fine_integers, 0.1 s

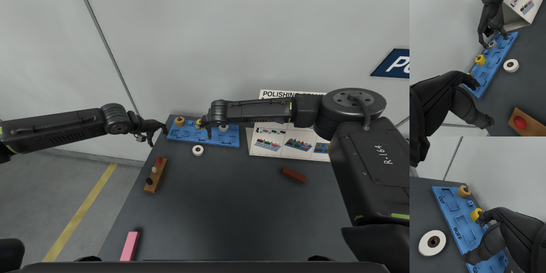R 573 -10 103, 0 0 -100, 96 30 0, 66, tips 12 0 105, 20 78 105, 6 79 105, -8 33 55, -18 33 50. L 511 195 123, 1 0 -100, -85 53 -1, 66, tips 13 0 105, 20 -79 106, 6 -79 105, -8 -34 55, -18 -33 50. Base. Head 0 48. Camera 133 1 558, 67 0 -75, 0 -100 0
57310,-983,10339,18611,25257,15,6590,1241,5,10465,2008,7815,10529,574,7896,10550,-837,3338,5520,-1805,3302,5026,51084,19502,12304,-15207,27372,-102,6650,1299,37,10455,1978,-7870,10563,574,-7877,10544,-820,-3399,5549,-1827,-3309,4991,0,0,0,-14,8375

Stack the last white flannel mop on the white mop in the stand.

55415,911,9675,18169,25580,-3,6618,1224,14,10466,2005,7831,10527,568,7932,10549,-839,3338,5491,-1747,3314,4958,45473,20303,12231,-13300,28451,-54,6684,1305,69,10455,1976,-7884,10561,570,-7922,10544,-820,-3399,5554,-1815,-3310,5000,-4,20,0,-19,8375
